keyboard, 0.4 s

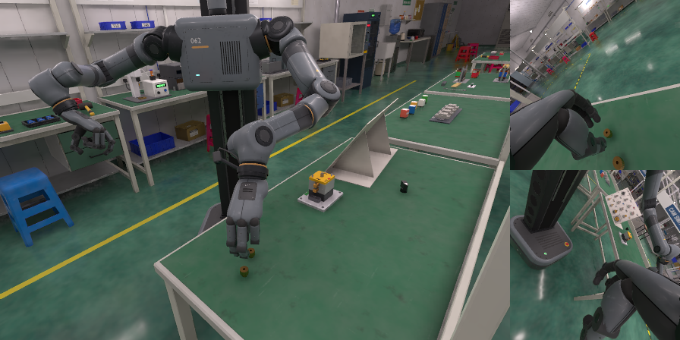R -524 328 800, -13 96 -23, 99 15 7, 36, tips 17 10 114, 27 82 115, 6 44 74, -13 40 67. L -45 403 451, 0 100 -4, 18 4 98, 28, tips 17 -25 123, 25 -68 124, 6 -69 124, -13 -40 67. Base. Camera 1163, -2 46 89, 100 5 0

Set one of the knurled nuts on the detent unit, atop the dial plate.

R> x1 L> a2 f22 s10 i2 q2
